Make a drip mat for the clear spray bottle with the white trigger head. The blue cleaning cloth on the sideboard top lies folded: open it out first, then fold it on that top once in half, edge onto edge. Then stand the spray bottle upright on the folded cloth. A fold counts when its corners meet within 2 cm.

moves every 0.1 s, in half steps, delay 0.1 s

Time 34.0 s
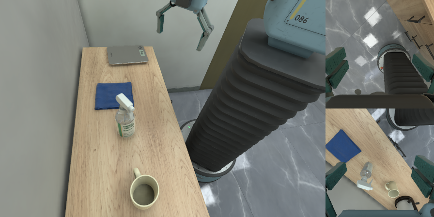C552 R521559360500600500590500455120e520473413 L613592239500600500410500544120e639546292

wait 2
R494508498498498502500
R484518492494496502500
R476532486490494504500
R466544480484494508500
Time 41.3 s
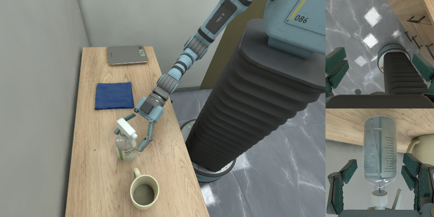C552 R488623308449543425583500444088e548589403 L613592239500600500410500544120e639546292

hold
hold
R500498502500500500473
hold
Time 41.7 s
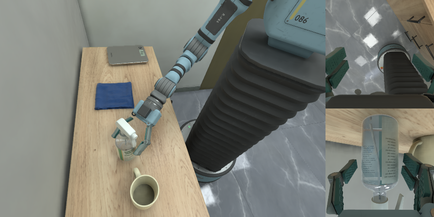C552 R487624306450544426583500444088e547589400 L613592239500600500410500544120e639546292

hold
hold
hold
hold
R500502500500502500495
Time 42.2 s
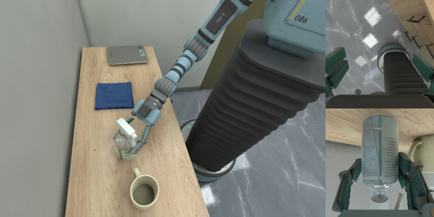C552 R486624307450544425583500444065e547589400 L613592239500600500410500544120e639546292

hold
R500498500
R500484500
R500466500
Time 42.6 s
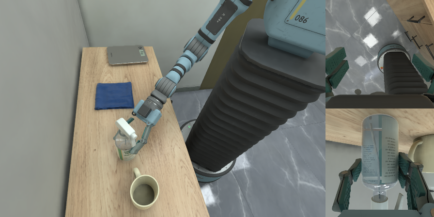C552 R486624307449544426582500443065e547589400 L613592239500600500410500544120e639546292

R500454500500498500500
R502456500
R502470500
hold
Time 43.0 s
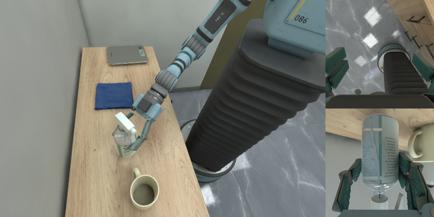C552 R486616307450545426583500444065e545588402 L613592239500600500410500544120e639546292

R500496500
hold
R504498500
R524498496500494500500
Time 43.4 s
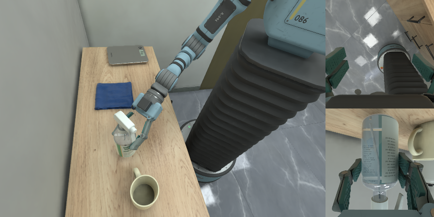C552 R486615307450544426583500444065e545588402 L612592239500600500410500544120e639546292

R550496490500488500500
R576496484498480500500
R594500478498476500500
R602500468498474500500
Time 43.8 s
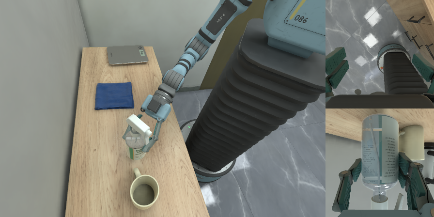C552 R498615304457544421588500452065e549589403 L612592239500600500410500544120e639546292

R602502458500472500500
R598504448500472500500
R594504440498472498500
R590506438498474498500
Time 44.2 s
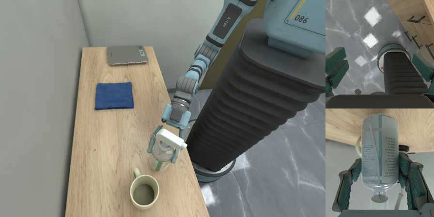C552 R518616295471544415595501468065e560593399 L613592239500600500410500544120e639546292

R582508444500476498500
R558516462500484500500
R530524482500492500500
R510528496
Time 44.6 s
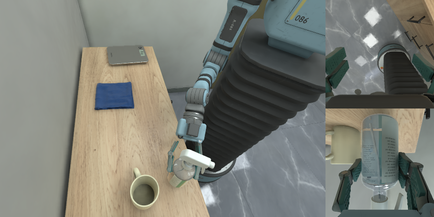C552 R532620285483544412598501481065e568593390 L613592239500600500410500544120e639546292

R502524502
R500514502
hold
hold
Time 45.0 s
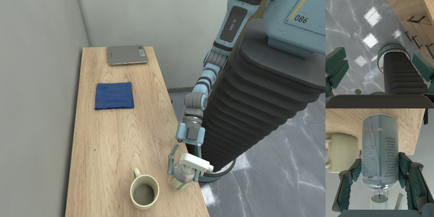C552 R532624285483544412598500482065e569593389 L612592239500600500410500544120e639546292

hold
R500500502
R500500502500500500534
hold
hold
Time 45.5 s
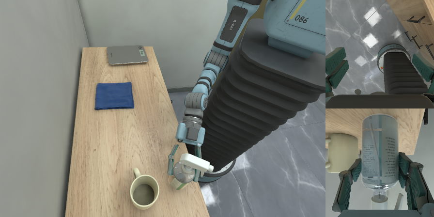C552 R532624285483544412598500482068e569593389 L613592239500600500410500544120e639546292

hold
hold
hold
R500500502500498500503
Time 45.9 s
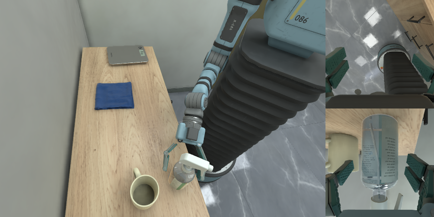C552 R532624285483544412598500482100e569593389 L613592239500600500410500544120e639546292

R504492514
R506484530500500500504
R510474550
R512468564
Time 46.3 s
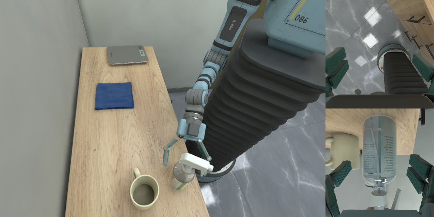C552 R533622289484544412598500482107e569593392 L613592239500600500410500544120e639546292

R512460568
R510458560
R508462546
R506470534
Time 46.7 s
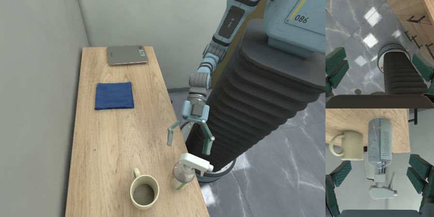C552 R536614302483544412598500482107e571594405 L613592240500600500410500544120e639546292

R504484516
hold
R500500500
hold
R496500504500500498500
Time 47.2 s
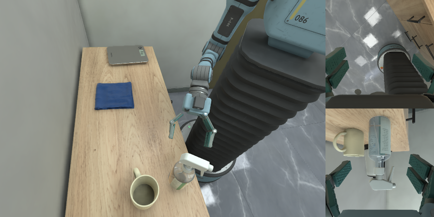C552 R536611305484544412598500482107e570594410 L613592239500600500410500544120e639546292

R482502518506506488500
R464506536512514478500
R440510556520524464500
R424514568526530456500
